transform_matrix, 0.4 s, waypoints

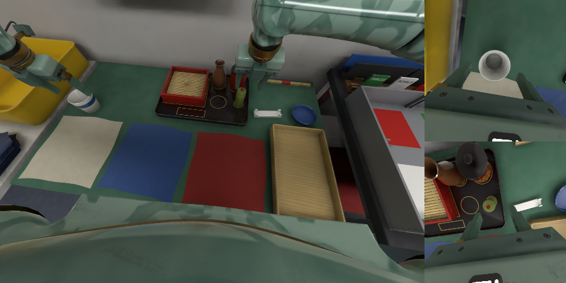R 543 -74 113, 18 1 -98, 0 -100 -1, 61. L 483 504 92, 17 0 -99, 1 -100 1, 99. Base. Head 6 64. Camera 177 7 438, 43 4 -90, 10 -100 0
right matrix: 0.983 0.001 0.181 0.543 -0.001 -1.000 0.011 -0.074 0.181 -0.011 -0.983 0.113; gripper: 0.061
left matrix: 0.986 0.009 0.167 0.483 0.010 -1.000 -0.005 0.504 0.167 0.006 -0.986 0.092; gripper: 0.099
base: 0.000 0.000 0.000
head: 0.098 1.120

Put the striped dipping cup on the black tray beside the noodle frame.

right matrix: 0.982 0.001 0.187 0.530 -0.001 -1.000 0.012 -0.146 0.187 -0.012 -0.982 0.113; gripper: 0.079
left matrix: 0.984 0.013 0.176 0.485 0.014 -1.000 -0.005 0.504 0.176 0.008 -0.984 0.082
base: 0.000 0.000 -0.001
head: 0.099 1.118
